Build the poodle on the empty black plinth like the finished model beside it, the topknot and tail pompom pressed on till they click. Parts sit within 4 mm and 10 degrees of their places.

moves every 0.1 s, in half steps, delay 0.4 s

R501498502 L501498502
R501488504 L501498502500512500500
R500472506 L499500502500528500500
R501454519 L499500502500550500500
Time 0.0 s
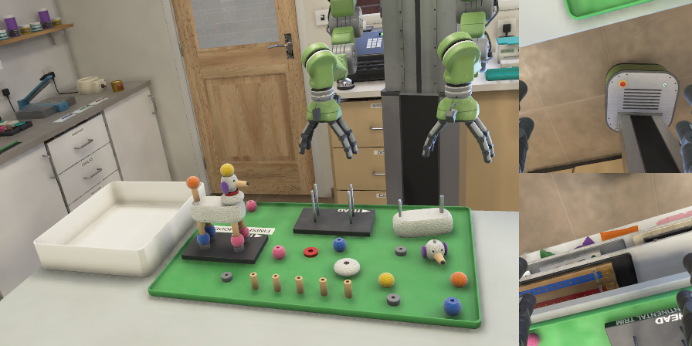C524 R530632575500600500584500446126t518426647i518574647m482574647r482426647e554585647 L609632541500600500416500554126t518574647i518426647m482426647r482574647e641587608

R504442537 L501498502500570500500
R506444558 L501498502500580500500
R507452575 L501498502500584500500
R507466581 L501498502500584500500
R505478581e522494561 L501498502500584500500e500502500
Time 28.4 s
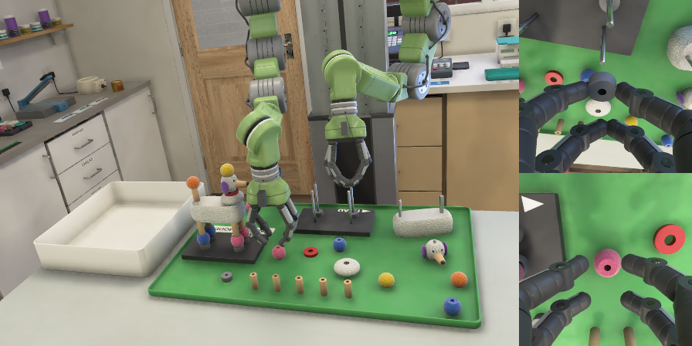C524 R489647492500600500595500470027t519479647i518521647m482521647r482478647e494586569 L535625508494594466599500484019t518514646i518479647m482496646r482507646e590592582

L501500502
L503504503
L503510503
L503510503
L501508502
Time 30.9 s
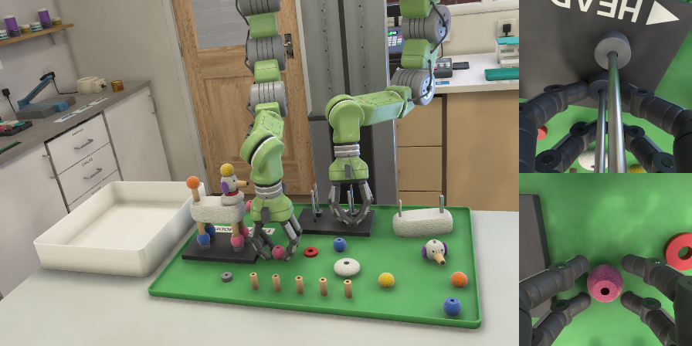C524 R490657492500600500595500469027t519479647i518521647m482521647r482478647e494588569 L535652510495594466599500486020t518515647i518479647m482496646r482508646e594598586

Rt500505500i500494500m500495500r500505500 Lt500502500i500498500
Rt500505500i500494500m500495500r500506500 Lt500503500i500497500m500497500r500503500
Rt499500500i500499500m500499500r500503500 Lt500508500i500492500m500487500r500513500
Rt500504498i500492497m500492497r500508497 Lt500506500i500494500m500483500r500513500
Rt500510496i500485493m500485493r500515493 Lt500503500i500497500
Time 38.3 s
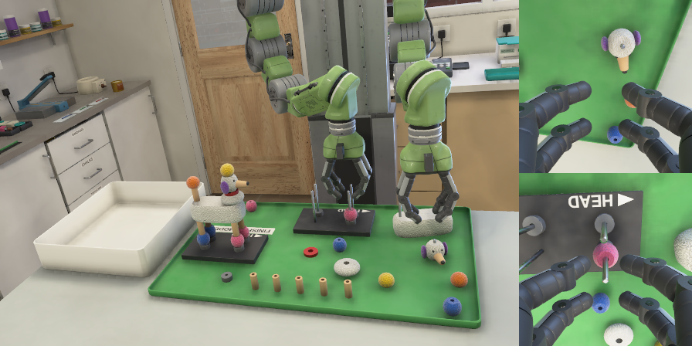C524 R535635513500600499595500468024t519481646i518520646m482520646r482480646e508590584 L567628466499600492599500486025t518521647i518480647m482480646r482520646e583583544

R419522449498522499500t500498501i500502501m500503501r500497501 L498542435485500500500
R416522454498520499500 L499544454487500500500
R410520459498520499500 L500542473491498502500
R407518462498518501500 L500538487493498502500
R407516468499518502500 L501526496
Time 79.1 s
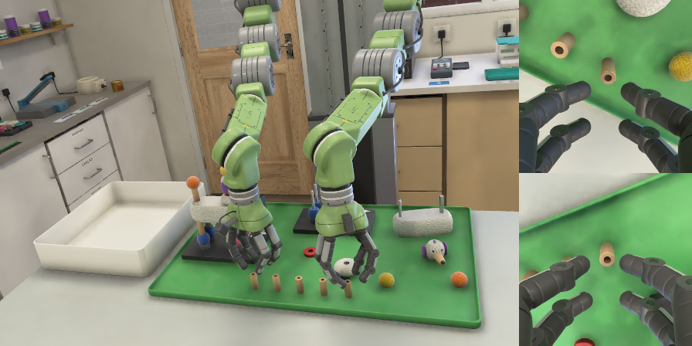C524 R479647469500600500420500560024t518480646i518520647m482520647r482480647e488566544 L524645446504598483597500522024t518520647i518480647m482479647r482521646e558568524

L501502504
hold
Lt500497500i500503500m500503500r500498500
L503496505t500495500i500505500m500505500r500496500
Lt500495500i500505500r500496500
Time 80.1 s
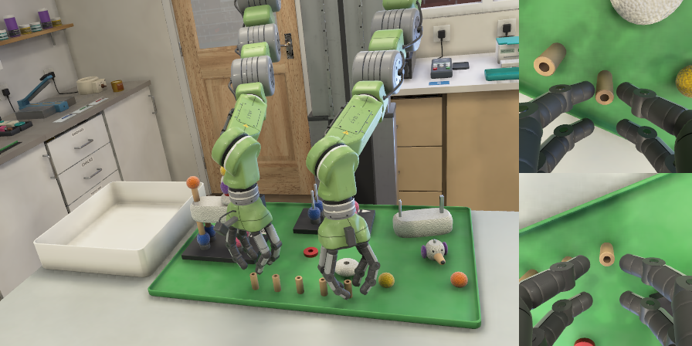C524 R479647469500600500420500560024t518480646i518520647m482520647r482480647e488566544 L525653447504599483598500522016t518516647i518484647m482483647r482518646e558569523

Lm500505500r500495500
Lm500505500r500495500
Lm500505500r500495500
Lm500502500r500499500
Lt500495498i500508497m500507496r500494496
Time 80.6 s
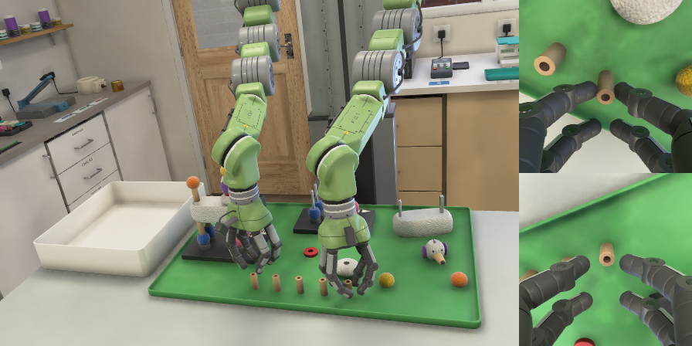C524 R479647469500600500420500560024t518480646i518520647m482520647r482480647e488566544 L525653447504599483598500522013t518514647i518485647m482490647r482511646e558569523

Lt500490496i500514494m500513492r500488493
L501494504t500488495i500516493m500515491r500484492
L501480504i500515494r500485493
L503464505t500490496m500514493e504508507
L504442514500504500500e509516517
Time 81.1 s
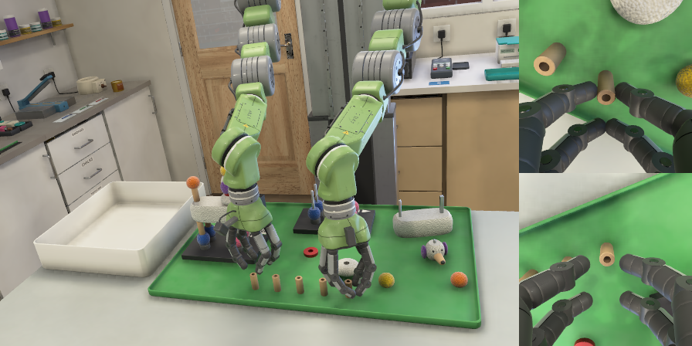C524 R479647469500600500420500560024t518480646i518520647m482520647r482480647e488566544 L525653446504599483598500522012t518514646i518486646m482494647r482507647e558569523

L506426529500508500500
L509422553500512500500
L515428575501514498500
L517440591501514498500
L517452597502512501500
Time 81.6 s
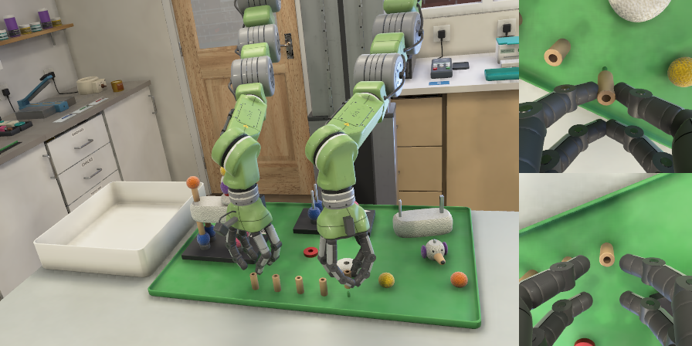C524 R479647469500600501420500560024t518480646i518520647m482520647r482480647e488566544 L525645447503598483598500520010t518513646i518487646m482495645r482506645e560571526

R501498504 L518462601502512499500
L517468605502514499500
L519476606502514499500
L519480606502514499500
L518486601502514499500
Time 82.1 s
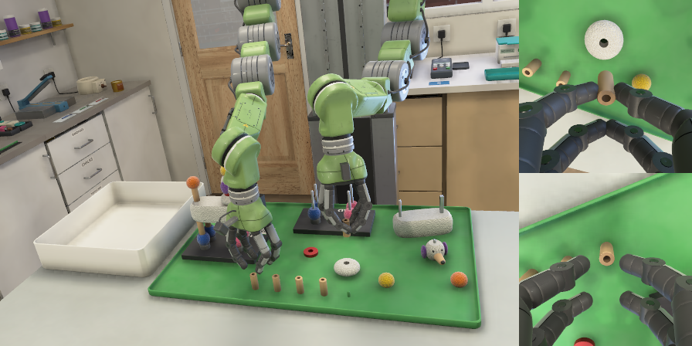C524 R479647469500600501420500560024t518480646i518520647m482520647r482480647e488565543 L528627467501598482600501509010t518513646i518487646m482495645r482506645e567580544

L516492594502514499500
L514498581502512499500
L512504566502510499500
L507512546502510499500
L504516528502508501500
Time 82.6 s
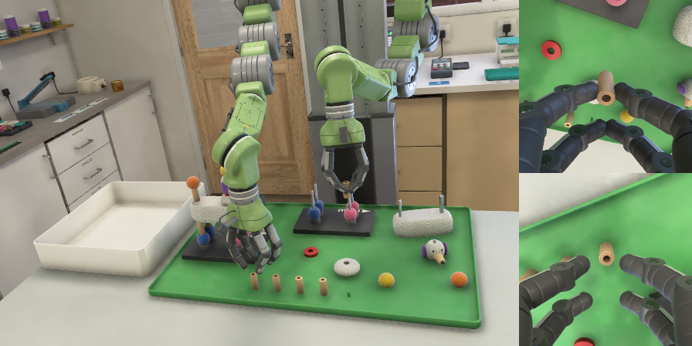C524 R479647469500600501420500560024t518480646i518520647m482520647r482480647e488565543 L533621495499598481600500496010t518513646i518487646m482495645r482506645e578584565

L502512515502504501500
hold
hold
L501498502
L501500502
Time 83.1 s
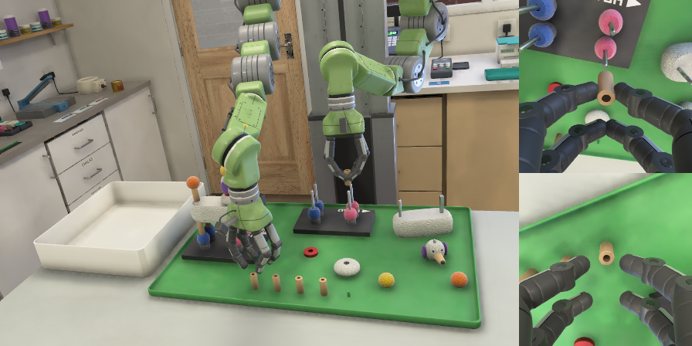C524 R479647469500600500420500560024t518480646i518520647m482520647r482480647e488565543 L535622510497598482599500486010t518513646i518487646m482495645r482506645e585586576

L500506500
L500514500
L500514500
L499510502
L501508502
L501510502
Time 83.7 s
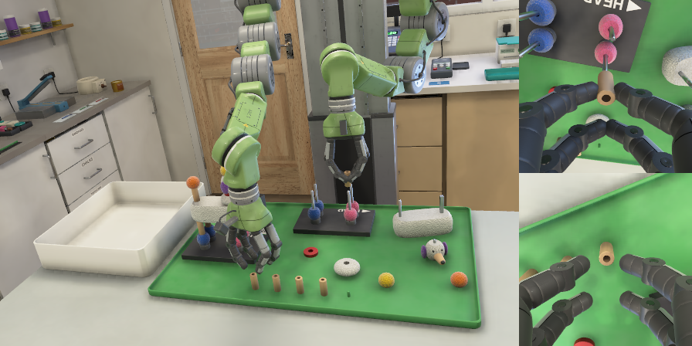C524 R479647469500600500420500560024t518480646i518520647m482520647r482480647e488565543 L535623511497598483599500486010t518513646i518487646m482495645r482506645e585586577

L499512502
L499514502
L501526502
R501500504 L501538502
R502514507500502500500 L499538502
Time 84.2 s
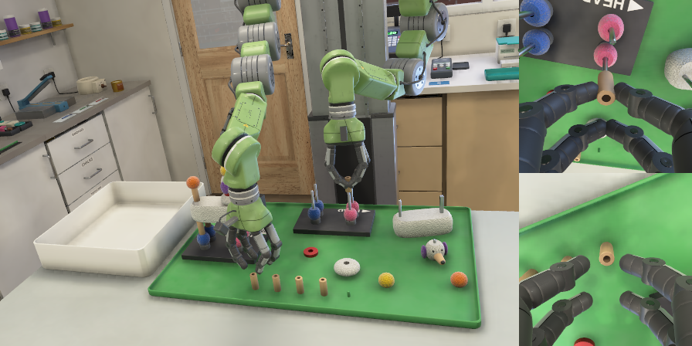C524 R479647469500600500420500560024t518480646i518520647m482520647r482480647e488565543 L535627510497598483599500486010t518513646i518487646m482495645r482506645e586587577

R502528509498502499500 L499532502
R502528507 L501524502
R501522504 L501514502
R501510502
hold
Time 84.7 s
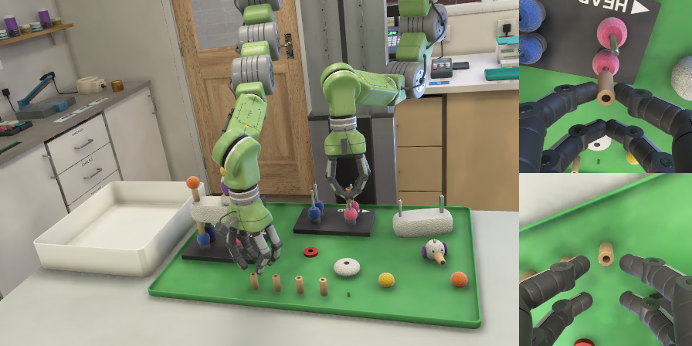C524 R479647469500600500420500560024t518480646i518520647m482520647r482480647e488566543 L535634510497598483599500486010t518513646i518487646m482495645r482506645e586590578

hold
hold
Rt500504500i500494500m500495500r500505500 Lt500495498i500508497m500507497r500493497
Lt500501500i500501500m500501500r500499500
Rt500504500i500494500m500495500r500505500 Li500499500m500499500r500501500
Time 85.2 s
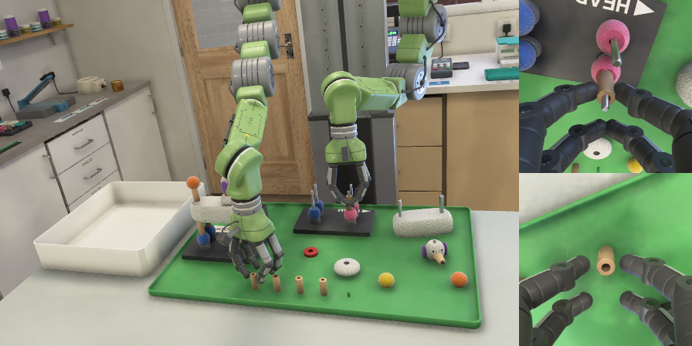C524 R479653470501600500421501561024t518480646i518520647m482520647r482480647e488566543 L535639510497598483599500486010t518513646i518487646m482495645r482506645e587591578

Rt500504500i500494500m500495500r500505500 Lt500501500i500498500m500499500r500502500
Rt500504500i500494500m500495500r500505500 Lt500502500i500498500m500498500
Rt500502500i500499499m500495500r500505500 Lt500503500i500498500m500498500r500502500
Rt500499500m500495500r500505500 Lt500505500i500495500m500490500r500509500
Rm500495500r500505500 L499500502t500503500i500497500m500489500
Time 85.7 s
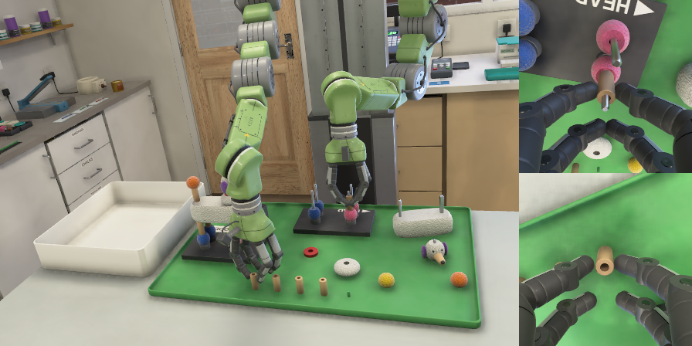C524 R479653470500600500421501561015t518484646i518515647m482516647r482484647e488567543 L535639510497598483599500486012t518514646i518486646m482494646r482508646e587591578

Rm500494500r500506500 Lr500508500
Rt500502499i500498499m500498499r500502499
Rt500507497i500492497m500494496r500506496
Rt500511496i500486494m500488493r500512493
Rt500512495i500483492m500485492r500515492
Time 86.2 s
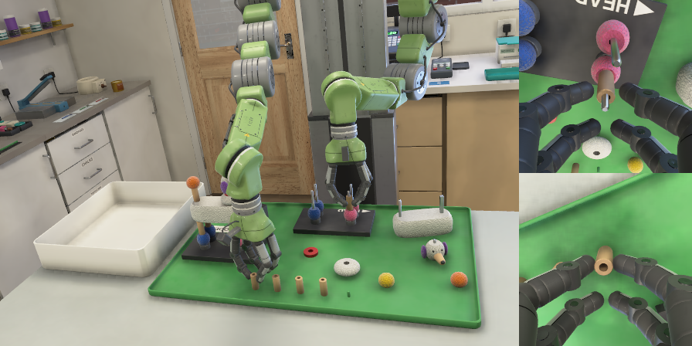C524 R479653470500600500421501561013t518484647i518514647m482510647r482490647e488567543 L535639510497598483599500486020t518519646i518482646m482489646r482513646e587591578

Rt500511496i500483493
Rt500510496 L501486502t500501500i500499500m500498500r500501500
R499498504501500502500 L501464502
Ri500484493 L497454491500510500500
L488462469500524500500
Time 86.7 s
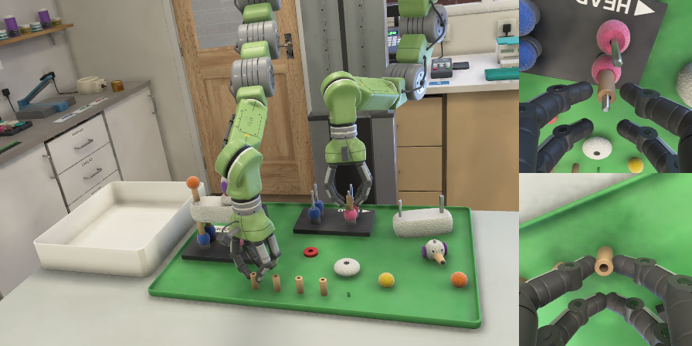C524 R479653470500600500421501561010t518486646i518512646m482506645r482494645e488567543 L535639510497598483599500486022t518519646i518481646m482482646r482519646e587591578

R501498502 L479474444500534500500
L470488424500538500500
L468500411500538500500
L464506402498538499500
L464512402498538499500
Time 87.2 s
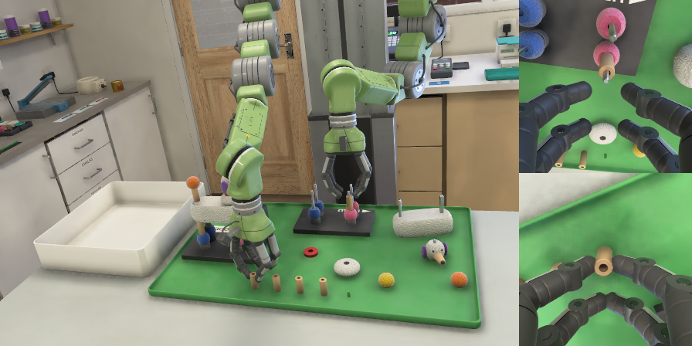C524 R479653470499600500421499561010t518486646i518512646m482506645r482495645e488566542 L534631507496598483597500477024t518520646i518480646m482480646r482519646e584589575

L462518401498538501500
R503488505 L466524404498538501500
R503472505 L468530411498536501500
R505452510500504500500 L472538425498534501500
R511432518500512500500 L481542444498530501500
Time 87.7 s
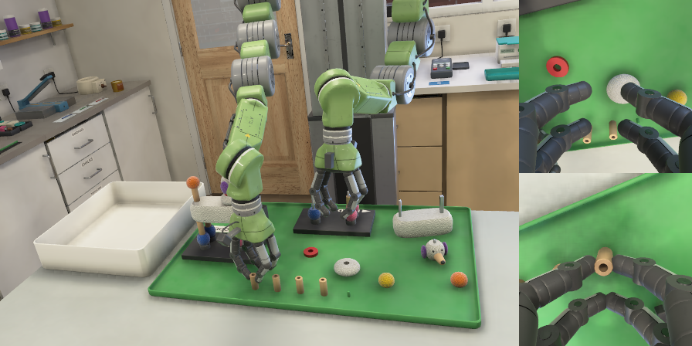C524 R479653469499600500421499561010t518486646i518512646m482506645r482495645e488566542 L525631482491599486583500444024t518520646i518480646m482480646r482519646e572586555

R525422535500518500500 L487542465498524501500
R540422556500522500500 L492538485496516501500
R552434572502526499500 L499526498496508501500
R560446580502528499500 L501512502498504501500
R563456583502526501500
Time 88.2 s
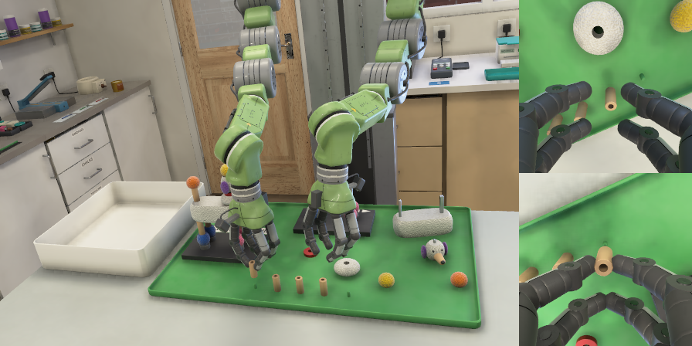C524 R479646470499600500422499563010t518486646i518512646m482506645r482495645e490568547 L517640461487599491562501422024t518520646i518480646m482480646r482519646e563578534

R565466584502526499500
R565474584504528499500
R564478586504528499500
R562482585502526499500
R559488582502526499500
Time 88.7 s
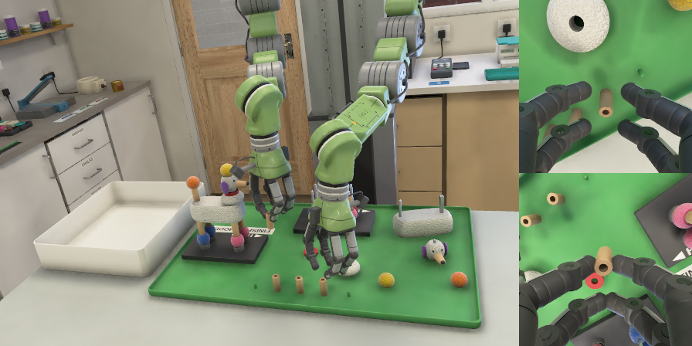C524 R492628487500600499438501579010t518486646i518512646m482506645r482495645e496575567 L516647457485598491553500415024t518520646i518480646m482480646r482519646e562577530

R554496572504526501500
R547502560504524501500
R535508544502520499500
R523514530502518499500
R511514518502512501500
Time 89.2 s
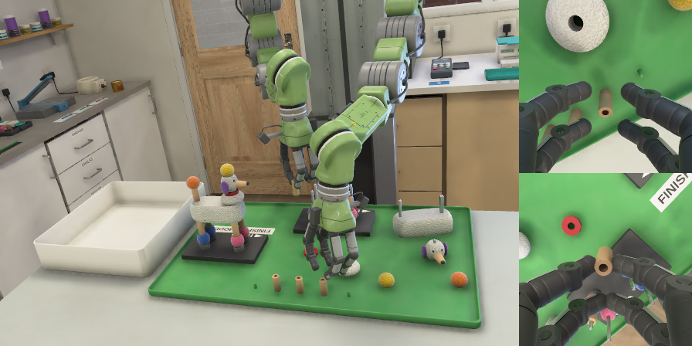C524 R510621511500600499462501592010t518486646i518512646m482506645r482495645e501579586 L516647457485598491553500415024t518520646i518480646m482480646r482519646e562577530

hold
R501502504501502498500
hold
R501498502500500500500
R501502502
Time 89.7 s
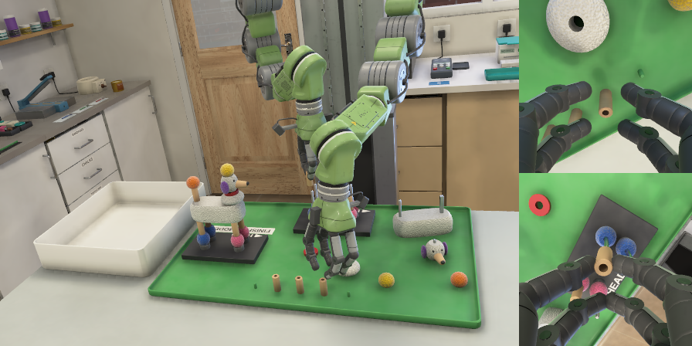C524 R518623522499600500479500598010t518486646i518512646m482506645r482495645e502582594 L516647457485598491553500415024t518520646i518480646m482480646r482519646e562577530

R504512501
R504516501
R501512502
R499508502
R499508502
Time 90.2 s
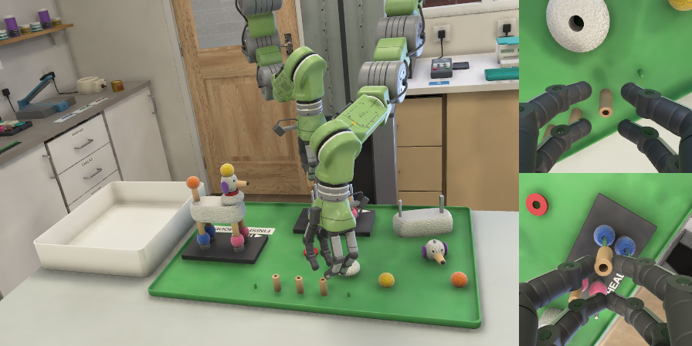C524 R518624522500600501480499598010t518486646i518512646m482506645r482495645e502583594 L516647457485598491553500415024t518520646i518480646m482480646r482519646e562577531

R501510502
R501512502
R501522504
R501534504
R501540502 L499508502
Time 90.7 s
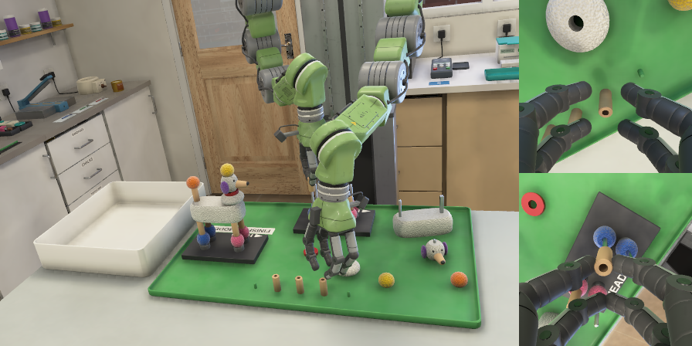C524 R518627522500600501479499598010t518486646i518512646m482506645r482495645e502585595 L516647457485598491553500415024t518520646i518480646m482480646r482519646e562577530

R499536502 L499524502500498500500
R499528502 L499530502
R501518502 L502526501e497506495
R501508502e499502502 L501518502
L501506502
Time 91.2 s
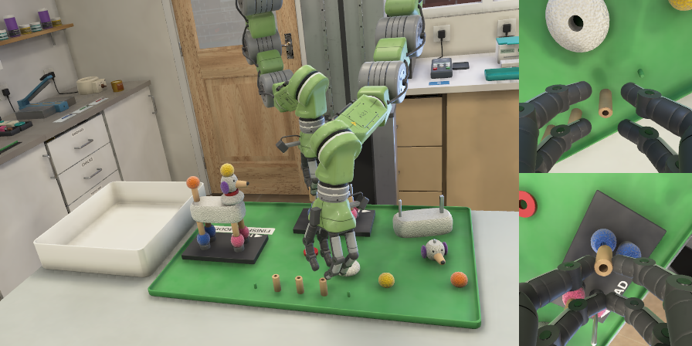C524 R519635522500600501480499598010t519486646i518512646m482506645r482495645e501588595 L516648457485598491553500415024t518520646i518480646m482480646r482519646e562577530

hold
hold
hold
hold
hold
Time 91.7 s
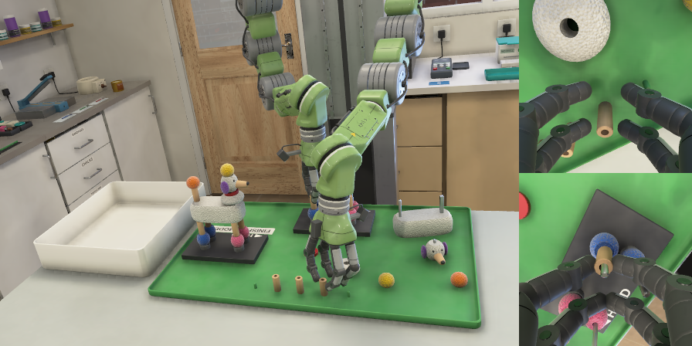C524 R519639522500600501480499598010t519486646i518512646m482506645r482495645e501590596 L516654457485598491554500416024t518520646i518480646m482480646r482519646e562577529

R500500500 L500498500
hold
hold
hold
Rt500505498i500491497m500493497r500507497 Lt500496500i500504500m500504500r500496500
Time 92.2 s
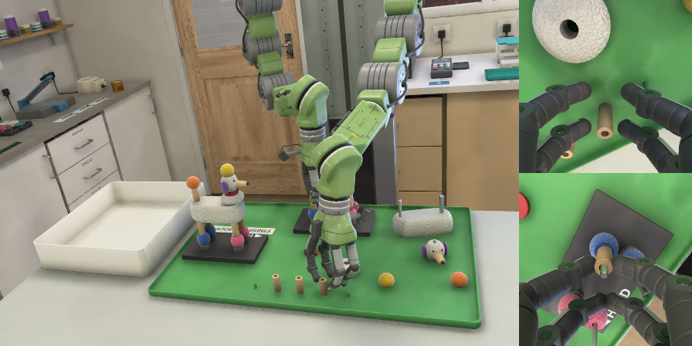C524 R519639522500600501480499598010t519486646i518512646m482506645r482495645e501590596 L516654457485598491554500416024t518520646i518480646m482480646r482519646e562577529

Rt500499500i500499500m500499500r500501500
Ri500501500m500501500r500499500 Lt500496500i500504500
Rt500498500i500501500m500502500r500498500 Lt500496500i500504500m500504500r500496500
R501500502t500498500i500502499m500502499r500498499 Lt500496500i500504500m500504500
Rt500497500i500502500m500502500r500498500 Lt500496500i500504500m500504500r500496500
Rt500496500i500505499m500509500r500491500 Lt500496500i500504500m500499500r500499500
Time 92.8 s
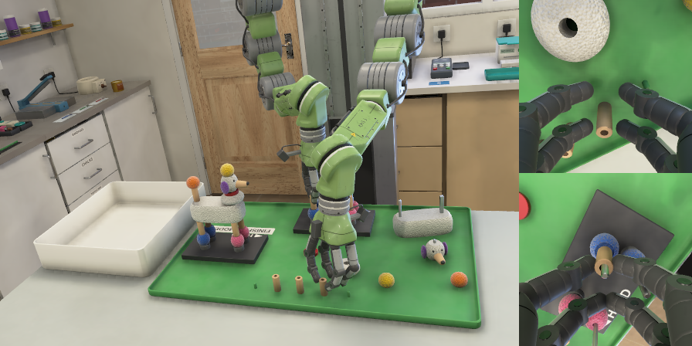C524 R518639522500600501480499598011t519486646i518513646m482506645r482494645e501590596 L516654457485598491554500416018t518517646i518483646m482482646r482517646e561577529

Rt500498500i500504500m500509501r500490501 Lt500496500i500504500m500499500r500501500
Rm500508501 Lt500496500i500504500
Ri500501501r500495501 Lt500496500i500505500
Lt500496500i500505500
Rm500502500 Lt500500501i500501500m500501500r500499500
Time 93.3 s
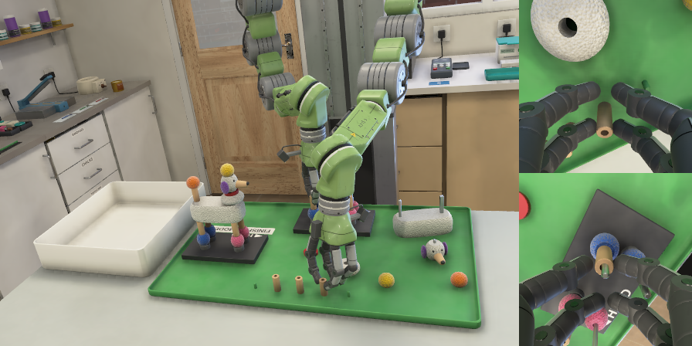C524 R519640522500600501480499598017t519483646i518515646m482509645r482491645e501590596 L516654457485598491554500416008t518512646i518488646m482485647r482514646e561577529

Lt500497498i500506497m500507498r500493498
Lt500498500i500503500m500502500r500498500
R499486502 L501490502t500499500i500501500r500499500
R499464502 L501474502t500496499i500505498m500505499r500496499
R497454503498508499500 L502454509t500496498m500505498
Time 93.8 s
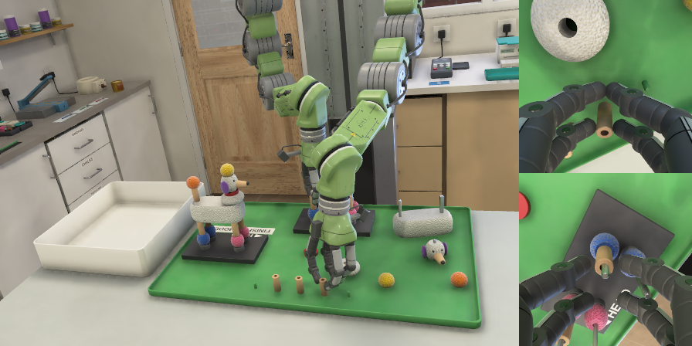C524 R519640522500600501480499598022t519481646i518519647m482518646r482482646e501590596 L516654457485598491554500416000t518507647i518493647m482484647r482515646e561577529

R490458505498524499500 L506434516
R481466507499534502500 L515428536
R474474509501538502500 L522430559
R468480509500538500500 L529438577
R464486510500538500500 L535448587
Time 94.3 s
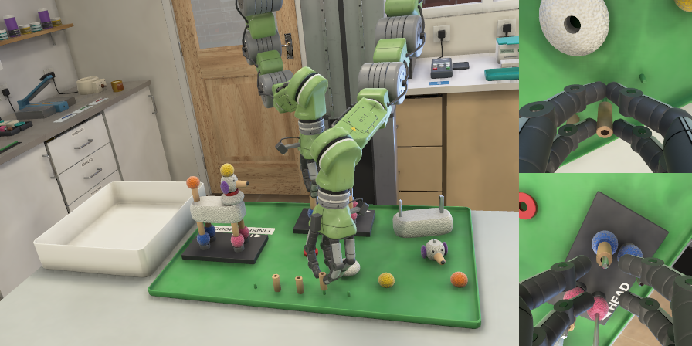C524 R518635522500600500480500598022t519481646i518519647m482519646r482481646e501588596 L516650457485598491554500416000t518506647i518494647m482486647r482514646e562577531

R462490510500538500500 L536460590502502499500t500497499i500504498e535526567
R462492510500538500500 L537466594
R459496511502538501500e493490508 L538472597e518510537
R459498511502538501500 L538478597t500498498
R460498509499538502500 L540482597
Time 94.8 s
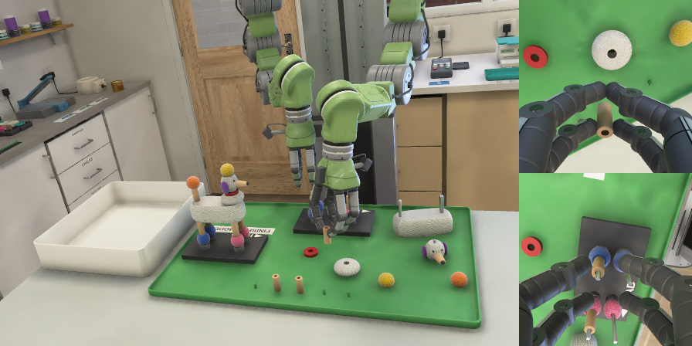C524 R510627524500600500516500599022t519481646i518519647m482519646r482481646e500586597 L522631473485598489554499416000t518506647i518494647m482486646r482514646e570583546

R459498511499538502500 L539486599502502501500
R461500511500538500500 L538488597
R462504510500538500500e495496509 L536494590e526500539
R464506508499538502500 L531498578
R466510509499538502500 L525504564
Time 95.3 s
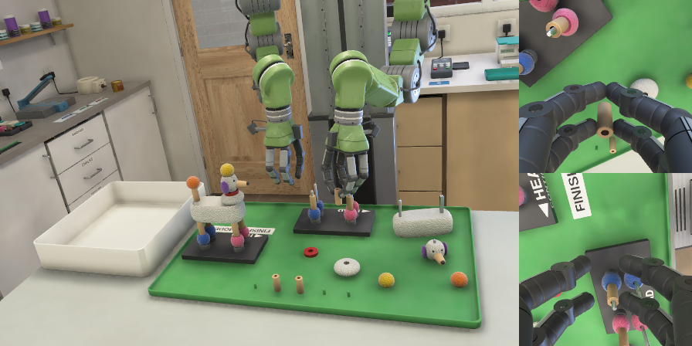C524 R500626526500600500548500588022t519481646i518519647m482519646r482481646e498586600 L531624496485598490554499416000t518506646i518494646m482486646r482514646e580589566

R471514506500538500500 L521510550
R481520507500536500500 L513514535
R488516505499526502500 L506512521
L504506507
R499500502500502500500 L501502502
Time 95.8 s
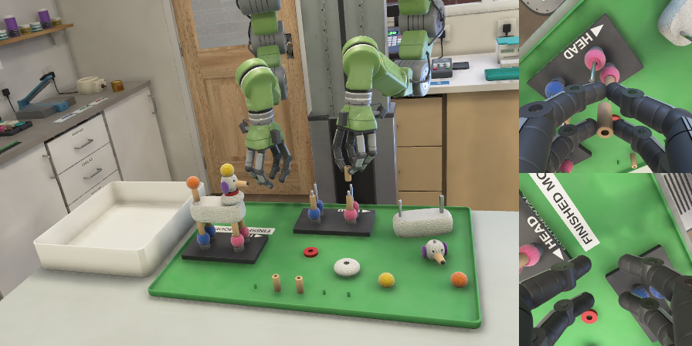C524 R489627528500600500578500562022t519481646i518519647m482519646r482481646e496586602 L541622521485598490553500415000t518507646i518494646m482486646r482514646e592591584

hold
hold
hold
L499504502
L500510500
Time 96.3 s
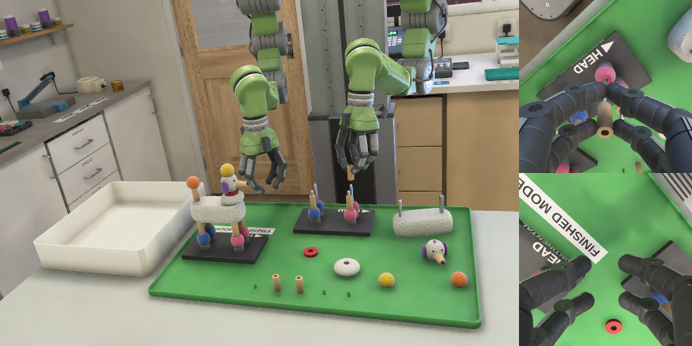C524 R486631529500600500589500546022t519481646i518519647m482519646r482481646e496589602 L542624525485598491553500415000t518507646i518494646m482486646r482514646e595591588

L500510500
L501508502
L501508502
L499510502
L499512502
L501516502
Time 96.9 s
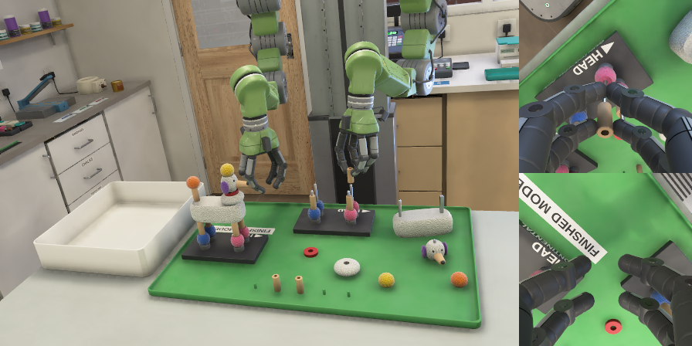C524 R486631529500600500589500546022t519481646i518519647m482519646r482481646e496589602 L542626525485598491553500415000t518507646i518494646m482486646r482514646e595592588

L501528502
L501538502
L501538502
L501532502
L501522502i500503498
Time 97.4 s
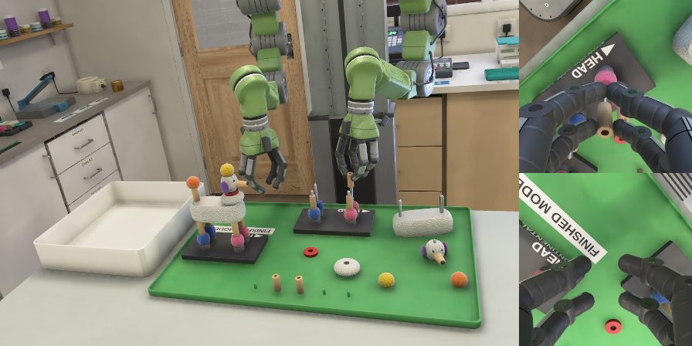C524 R486631529500600500589500546022t519481646i518519647m482519646r482481646e496589602 L542630525485598491553500415000t518507646i518494646m482486646r482514646e595593589

L501514502
hold
Lt500498499
hold
hold
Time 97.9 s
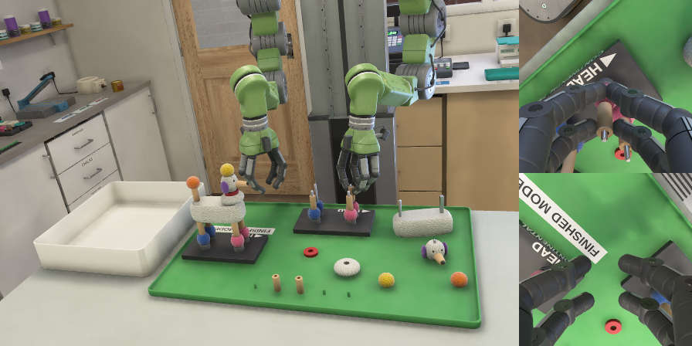C524 R486631529500600500589500546022t519481646i518519647m482519646r482481646e496589602 L542639525485598491553500415000t518507646i518494646m482486646r482514646e597596590

Lt500499500i500502500m500503499r500497499
Lt500505500i500496500m500500499r500500499
Lt500511501i500489501m500496500r500504500
Lt500512500i500487500m500495500r500505500
Li500490501
Lt500504500
L499500502
Lt500500501i500499500
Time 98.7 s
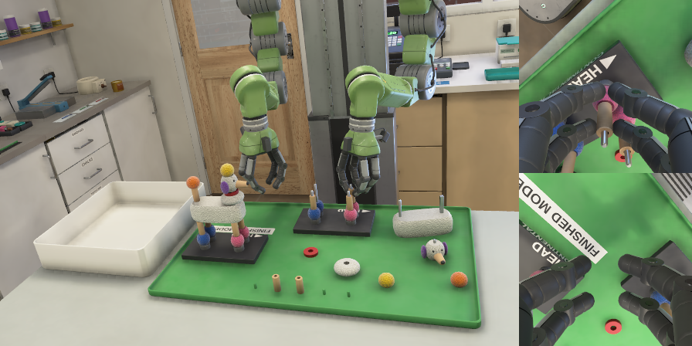C524 R486631529500600500589500546022t519481646i518519647m482519646r482481646e496589602 L542640525485598491553500415001t518509646i518492646m482485646r482514646e597596591

R497496503 L499488502t500499500i500501500
R488488507 L501466502t500499500
R480488513 L495448494t500501500i500499500m500499500r500501500
R475494515 L485440479500498500500t500501500i500499500
R475502515 L471450456500494500500
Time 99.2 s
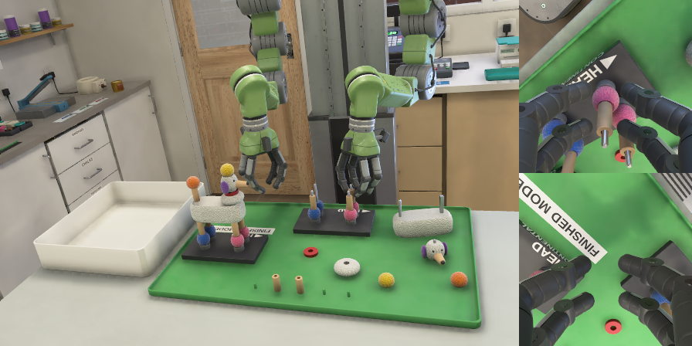C524 R486630529500600500589500546022t519481646i518519647m482519646r482481646e496589602 L542640525485598491553500415023t518520647i518480647m482481646r482519646e597596591

R482510511 L455476433501492498500
R490510505 L447496418501490498500
R496506501 L444504413500490500500
L446508413498492501500
L446508413498492501500
